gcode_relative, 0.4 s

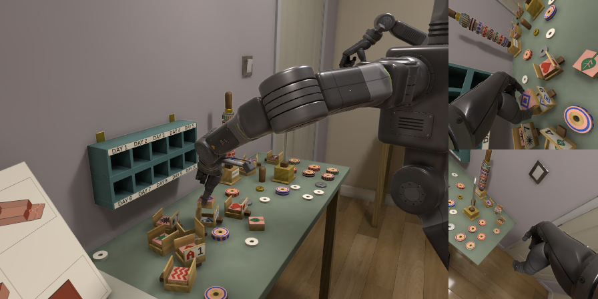R 421 -321 404, 0 0 -100, 87 50 0, 35, tips 15 13 124, 15 81 126, 6 43 74, -10 40 66, -22 39 59. L 398 464 85, 24 20 -95, -62 78 0, 25, tips 15 -19 124, 15 -72 125, 6 -45 63, -10 -42 56, -22 -41 51. Base. Camera -317 993 499, 73 -61 -29, -64 -77 -1

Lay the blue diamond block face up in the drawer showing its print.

T1 G91 G1 X0.0 Y0.0 Z0.0 A0.0 B0.0 C0.0 S35.1
T2 G91 G1 X-0.1 Y-1.5 Z-19.7 A-1.5 B1.2 C0.0 S9.7
